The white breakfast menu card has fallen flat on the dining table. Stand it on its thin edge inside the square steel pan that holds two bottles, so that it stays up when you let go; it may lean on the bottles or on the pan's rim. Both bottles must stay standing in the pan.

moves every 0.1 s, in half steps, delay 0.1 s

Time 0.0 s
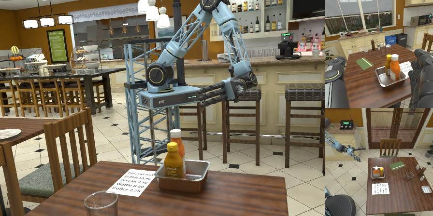C513 R558557543439507421423517561152t500408676i530590678m500590678r470590678e573451648

hold
R500498500
R500490500e500490500
R500482500e500482500
R500474500e502472500
R500466500e502466500
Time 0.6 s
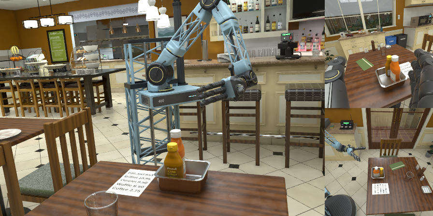C513 R558554543439507421423517561152t500408676i530590678m500590678r470590678e573448648

R500458500e498458500
R498450500e494454502
R498450500e494452504
R500454500e496456502
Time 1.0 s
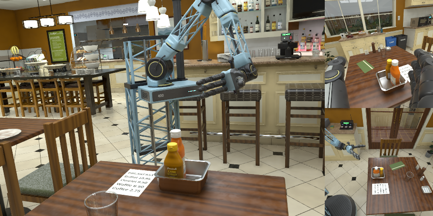C513 R558544543439507421423517561152t500408676i530590678m500590678r470590678e572438649

R500462500e500462500
R500462500e500462500
R500462500e502462500
R500460500e502460500
